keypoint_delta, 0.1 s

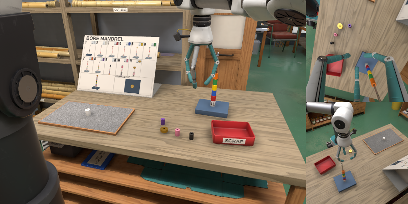R 160 297 775, 0 100 0, 46 0 89, 50, tips 0 -32 199, 27 16 200, -27 16 200. Camera 1210, -1 43 90, 100 2 0

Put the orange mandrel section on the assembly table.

R553469518497501496502501504t500500500i500500500m500500500
